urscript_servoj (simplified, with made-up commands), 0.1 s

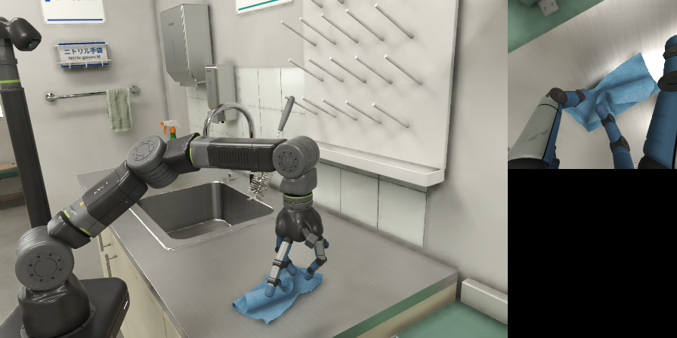R joints -27 54 -74 66 -129 -92 4, 593 -95 73, 1 0 -100, -77 63 0, 18, tips 0 -17 147, 114 0 129, 0 17 147, -113 0 131. Camera 486 -838 518, 3 96 -28, 100 -5 -6
servoj([-0.4635, 0.9432, -1.2954, 1.1487, -2.2434, -1.6064, 0.0774])
rq_move(224)
set_thumb([0.000, -0.017, 0.147])
set_index([0.114, 0.000, 0.129])
set_middle([0.000, 0.017, 0.147])
set_ring([-0.113, 0.000, 0.131])

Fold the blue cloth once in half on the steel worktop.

servoj([-0.5532, 0.8977, -1.3192, 1.2742, -2.2690, -1.5426, -0.1163])
rq_move(249)
set_thumb([0.000, -0.012, 0.145])
set_index([0.113, 0.000, 0.130])
set_middle([0.000, 0.010, 0.144])
set_ring([-0.114, 0.000, 0.129])
